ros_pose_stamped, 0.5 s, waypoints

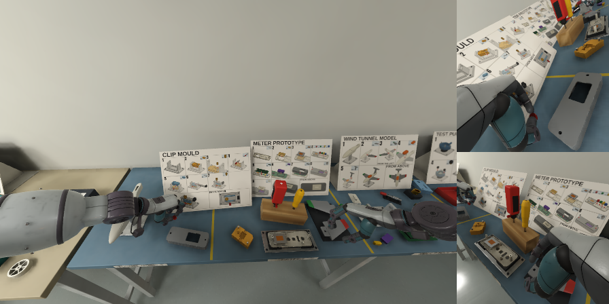R 396 -440 91, -16 39 -91, 93 37 0, 34, tips 21 31 153, 30 86 154, 6 86 154. L 509 225 41, 6 -6 -100, -72 69 -9, 2, tips 24 -42 133, 27 -72 135, 9 -55 81. Base. Camera 136 -3 687, 79 -3 -61, -4 -100 0
right_pose: {position: {x: 0.3958, y: -0.4397, z: 0.0912}, orientation: {x: -0.548, y: -0.809, z: -0.119, w: 0.178}}
right_gripper: {position: 0.0344}
right_thumb: {thumb_x: 0.0210, thumb_y: 0.0310, thumb_z: 0.1529}
right_index: {index_x: 0.0298, index_y: 0.0857, index_z: 0.1543}
right_middle: {middle_x: 0.0060, middle_y: 0.0858, middle_z: 0.1542}
left_pose: {position: {x: 0.5090, y: 0.2247, z: 0.0413}, orientation: {x: -0.392, y: 0.919, z: -0.040, w: 0.016}}
left_gripper: {position: 0.0015}
left_thumb: {thumb_x: 0.0240, thumb_y: -0.0416, thumb_z: 0.1333}
left_index: {index_x: 0.0272, index_y: -0.0721, index_z: 0.1350}
left_middle: {middle_x: 0.0090, middle_y: -0.0550, middle_z: 0.0814}
base: {forward: 0.0000, left: 0.0000, turn_left: 0.000}

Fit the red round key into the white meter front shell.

right_pose: {position: {x: 0.3952, y: -0.4398, z: 0.0909}, orientation: {x: -0.548, y: -0.809, z: -0.118, w: 0.178}}
right_gripper: {position: 0.0342}
right_thumb: {thumb_x: 0.0211, thumb_y: 0.0308, thumb_z: 0.1530}
left_pose: {position: {x: 0.5052, y: 0.2227, z: 0.1153}, orientation: {x: -0.516, y: 0.855, z: -0.035, w: 0.024}}
left_gripper: {position: 0.0000}
left_thumb: {thumb_x: 0.0250, thumb_y: -0.0446, thumb_z: 0.1319}
left_index: {index_x: 0.0278, index_y: -0.0690, index_z: 0.1336}
left_middle: {middle_x: 0.0089, middle_y: -0.0548, middle_z: 0.0813}
base: {forward: 0.0001, left: 0.0001, turn_left: 0.000}
